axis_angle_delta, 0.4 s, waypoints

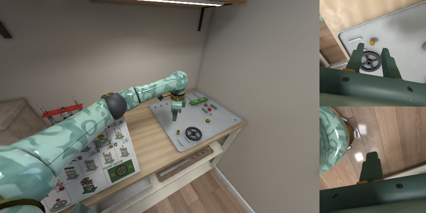R 151 -290 466, 19 -5 -98, 66 -73 17, 0. L 580 103 1002, -1 1 -100, 97 24 -1, 34. Base. Head 20 38. Camera 138 29 1415, 74 27 -61, 34 -94 0

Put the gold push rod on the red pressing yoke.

right position: 0.0 0.0 0.0
left position: 1.4 -3.0 -5.9; rotation: -0.04 -0.04 -1.00 16.4
base: 0.0 0.0 0.0
